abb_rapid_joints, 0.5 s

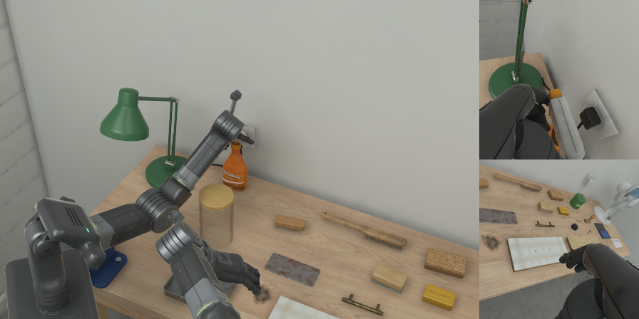R joints 133 22 -92 118 -88 87 -84, 363 -8 287, 0 0 -100, 100 0 0, 96, tips 15 -12 123, 21 106 124, 4 106 125, -13 107 122, -28 104 102. L joints 67 28 4 59 -24 -99 114, 597 610 190, 64 24 -73, 61 -73 29, 72, tips 15 12 123, 15 -106 124, 6 -44 75, -10 -40 66, -21 -39 60. Torso joints 298. Camera 68 -863 1409, 27 72 -64, 94 -33 2
T_ROB_R: MoveAbsJ [132.6,22.0,-92.5,118.0,-87.8,87.5,-84.2], vmax, fine, tool0;
T_ROB_R: g_MoveTo 96.0;
T_ROB_R: Set_thumb [15.0,-12.0,123.1];
T_ROB_R: Set_index [21.1,105.6,124.2];
T_ROB_R: Set_middle [4.0,106.3,125.3];
T_ROB_R: Set_ring [-12.5,106.7,121.6];
T_ROB_R: Set_little [-28.1,104.3,102.2];
T_ROB_L: MoveAbsJ [66.8,27.8,4.3,59.0,-23.8,-98.6,114.4], vmax, fine, tool0;
T_ROB_L: g_MoveTo 72.0;
T_ROB_L: Set_thumb [15.1,12.3,123.0];
T_ROB_L: Set_index [15.4,-105.6,123.8];
T_ROB_L: Set_middle [6.2,-43.9,74.8];
T_ROB_L: Set_ring [-10.1,-40.2,66.3];
T_ROB_L: Set_little [-21.5,-39.3,59.8];
Set_torso [297.9];

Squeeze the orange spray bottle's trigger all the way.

T_ROB_L: MoveAbsJ [66.7,27.7,4.3,58.9,-23.8,-98.4,114.5], vmax, fine, tool0;
T_ROB_L: g_MoveTo 56.7;
T_ROB_L: Set_thumb [15.2,1.4,124.5];
T_ROB_L: Set_index [15.5,-98.0,125.2];
T_ROB_L: Set_middle [5.7,-43.1,75.2];
T_ROB_L: Set_ring [-10.2,-40.4,66.2];
T_ROB_L: Set_little [-21.2,-39.3,59.8];
